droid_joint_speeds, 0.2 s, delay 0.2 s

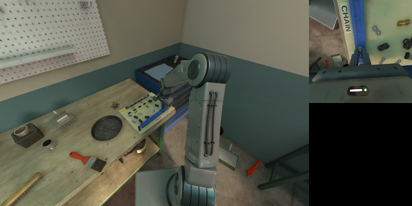R joints 16 32 22 105 -16 46 68, 558 9 41, 0 0 -100, 80 60 0, 11. Torso joints 528. Base. Camera 5 141 643, 71 -8 -70, -11 -99 0

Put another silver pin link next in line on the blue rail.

[-0.12, 0.05, -0.05, -0.27, 0.06, 0.20, 0.20, 0.90, 0.000, 0.000, 0.000, 0.00]
